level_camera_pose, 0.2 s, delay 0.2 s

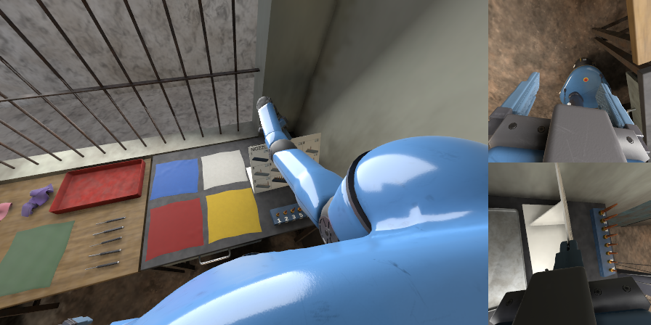R 237 636 620, 62 73 -28, 21 -50 -84, 3. L -562 777 -165, 0 100 0, 35 0 94, 94. Base. Head -25 54. Camera 1752, 0 81 58, 100 0 0
R559659405562573472521450416003 L359694209500600500535500594094 B500500500 E500500

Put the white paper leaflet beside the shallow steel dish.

R559660405562573471521449416000
